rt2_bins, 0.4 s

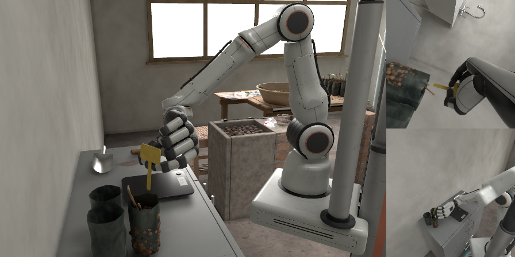R 316 497 1007, 15 97 -21, -98 17 10, 0, tips 24 51 155, 27 78 157, 9 63 90, -14 61 80, -31 59 72. Camera -86 990 1297, 48 -82 -30, -87 -50 -1

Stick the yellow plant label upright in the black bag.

0 128 130 124 132 123 128 254 129 127 129 127 130 129 128 127 132 128 127 131 129 126 132
